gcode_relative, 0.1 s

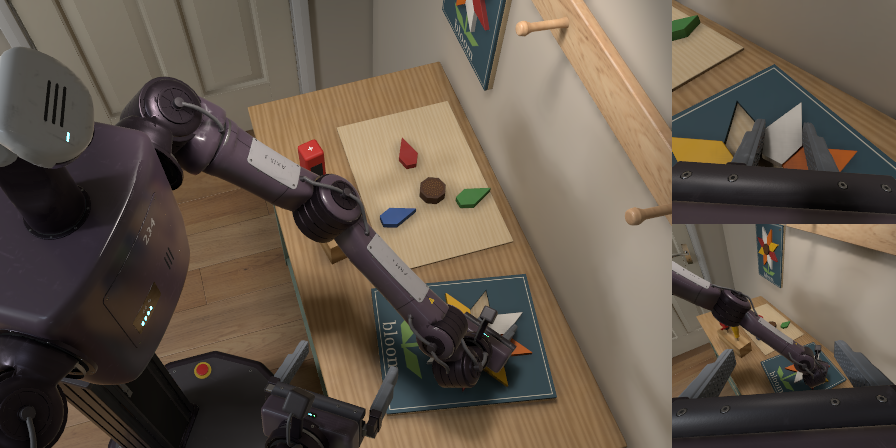R 424 -54 487, 14 91 -39, 99 -10 14, 110. L 641 259 36, 34 75 -57, 91 -42 -1, 41. Base. Camera 525 -348 1340, -17 49 -86, 96 26 -4

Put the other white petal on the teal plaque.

T2 G91 G1 X0.0 Y0.0 Z0.0 A0.0 B0.0 C0.0 S55.6
